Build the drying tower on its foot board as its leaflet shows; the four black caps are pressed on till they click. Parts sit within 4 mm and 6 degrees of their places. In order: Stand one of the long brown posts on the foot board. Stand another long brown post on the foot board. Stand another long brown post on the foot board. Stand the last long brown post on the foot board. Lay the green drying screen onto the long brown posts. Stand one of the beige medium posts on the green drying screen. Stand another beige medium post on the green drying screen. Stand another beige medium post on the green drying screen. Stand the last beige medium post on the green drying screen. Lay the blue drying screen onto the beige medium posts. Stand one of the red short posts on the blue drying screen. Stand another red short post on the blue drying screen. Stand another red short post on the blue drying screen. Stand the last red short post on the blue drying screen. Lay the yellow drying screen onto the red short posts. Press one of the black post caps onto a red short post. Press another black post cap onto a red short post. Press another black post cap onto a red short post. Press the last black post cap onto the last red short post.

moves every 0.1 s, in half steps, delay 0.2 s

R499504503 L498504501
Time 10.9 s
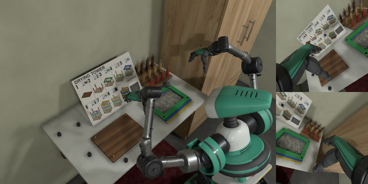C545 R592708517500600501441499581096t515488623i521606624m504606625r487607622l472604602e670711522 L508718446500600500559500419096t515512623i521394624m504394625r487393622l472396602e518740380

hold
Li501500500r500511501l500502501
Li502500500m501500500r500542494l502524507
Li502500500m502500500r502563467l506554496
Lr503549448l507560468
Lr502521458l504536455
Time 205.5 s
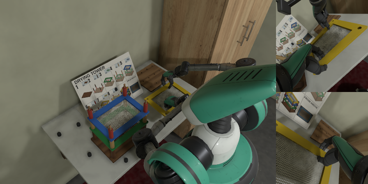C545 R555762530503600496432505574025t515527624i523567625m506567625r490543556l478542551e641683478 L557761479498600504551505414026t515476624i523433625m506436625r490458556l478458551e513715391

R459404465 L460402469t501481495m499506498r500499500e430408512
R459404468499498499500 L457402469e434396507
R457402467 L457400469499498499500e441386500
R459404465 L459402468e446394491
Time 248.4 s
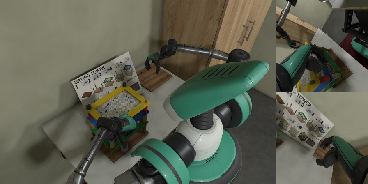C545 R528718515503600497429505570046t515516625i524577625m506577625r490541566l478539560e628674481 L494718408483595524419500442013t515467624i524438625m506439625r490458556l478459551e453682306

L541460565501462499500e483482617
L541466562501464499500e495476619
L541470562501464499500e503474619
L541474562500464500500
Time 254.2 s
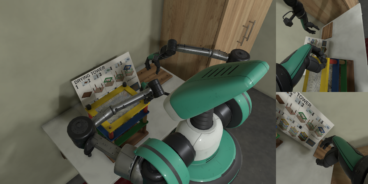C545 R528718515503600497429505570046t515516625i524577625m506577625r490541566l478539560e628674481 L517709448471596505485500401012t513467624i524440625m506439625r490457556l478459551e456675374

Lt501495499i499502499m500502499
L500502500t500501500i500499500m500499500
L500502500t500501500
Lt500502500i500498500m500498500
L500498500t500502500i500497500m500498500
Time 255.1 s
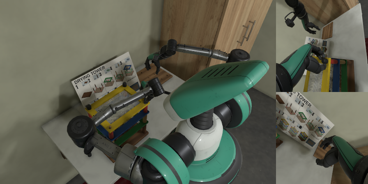C545 R528718515504600497429505570046t515516625i524577625m506577625r490541566l478539560e628674481 L517706448471596504485500401024t513473624i524434625m506434625r490458556l478459551e457674374

L426470468498494493500m501499500e460490426
L406494458500494492500r500500502l500500502e456510403
L399508454499492489500e458520389
L399512454498492490500r500500502
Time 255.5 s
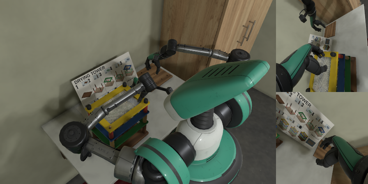C545 R529718515503600497429505570046t515516625i524577625m506577625r490541566l478539560e628674481 L509698444474596503488500401035t515478624i524428626m506428625r490459561l478461555e452672366

L399510457498492490500r500500502l501500502
L399512457498492490500r500500502
L397512456498492490500r500500502
L399510454498492490500l500500501
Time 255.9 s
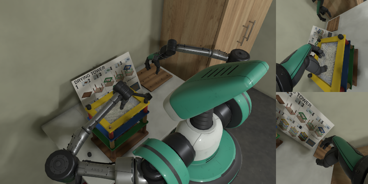C545 R528718515503600497429505570046t515516625i524577625m506577625r490541566l478539560e628674481 L486700432482598502494501400036t515479624i524428626m507428625r490459564l479461558e446676342

L399510454498492490500r500501501l500500501
L400512455498494490500
L399512457499492489500
L399512457499492489500
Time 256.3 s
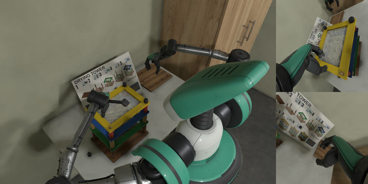C545 R528718515503600497429505570046t515516625i524577625m506577625r490541566l478539560e628674481 L465702422490599501499501400036t515479624i524428626m507428625r490460566l479461559e448679321

L403524458498492490500
L413544462498494490500
L439572475498496493500
L468596487e509504481
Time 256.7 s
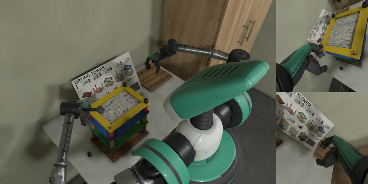C545 R528718515503600497429505570046t515516625i524577625m506577625r490541566l478539560e628674481 L445705412498600501504501400036t515479624i524428626m507428625r490460566l479461559e452678307

L491608498
L501610501
L507612504
L506612505
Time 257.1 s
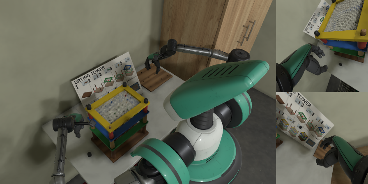C545 R528718515503600497429505570046t515516625i524577625m506577625r490541566l478539560e628674481 L439725410500600500506500400036t515479624i524428626m507428625r490460566l479461559e455680303

L506612505
L507610504
L509604505
L507598507
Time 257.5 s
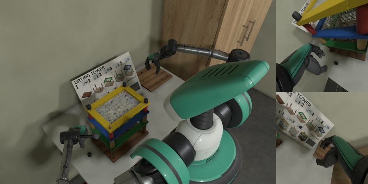C545 R528718515504600497429505570046t515516625i524577625m506577625r490541566l478539560e628674481 L440745411500600500506500400036t515479624i524428626m507428625r490460566l479461559e455685304

L509580508
L507558507e498514514
L504530501
L500510500
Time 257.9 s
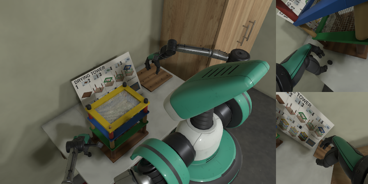C545 R528718515504600497429505570046t515516625i524577625m506577625r490541566l478539560e628674481 L442766412500600500506500400036t515479624i524428626m507428625r490460566l479461559e454692308

hold
hold
L500522500
L500544500
L501552499
